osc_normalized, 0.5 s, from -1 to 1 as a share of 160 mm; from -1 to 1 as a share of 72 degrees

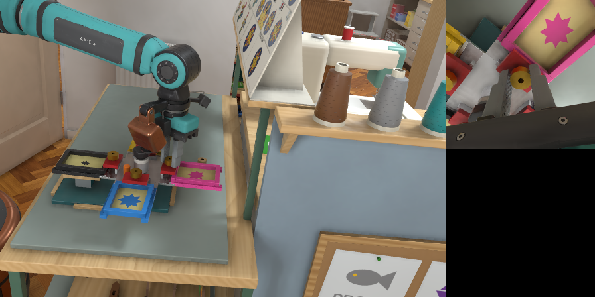R 753 -426 109, 0 0 -100, 68 -73 0, 23. Camera 641 -1324 620, 22 86 -46, 97 -19 11

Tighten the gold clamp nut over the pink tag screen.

[-0.002, 0.003, 0.000, -0.002, -0.002, 0.177, 0.34]
